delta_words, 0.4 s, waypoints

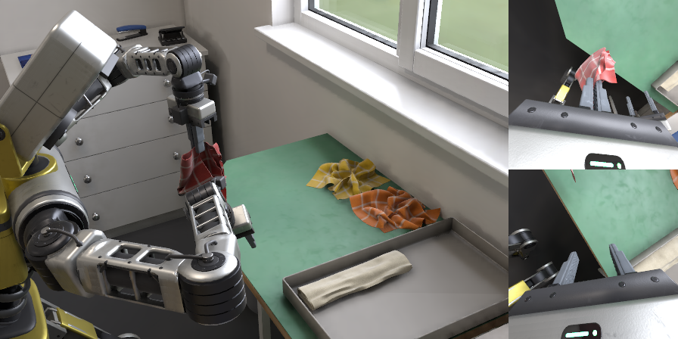R -76 786 1022, 21 87 45, 95 -29 10, 58. L -163 643 1221, 4 100 3, 73 -1 -69, 4. Base. Camera 875, -3 50 86, 100 5 0

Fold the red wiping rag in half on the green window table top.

R up 9 away 30 tipaway 7 cw 3 tipleft 4 open 3 L right 22 up 3 away 11 cw 15 open 2 B500500500
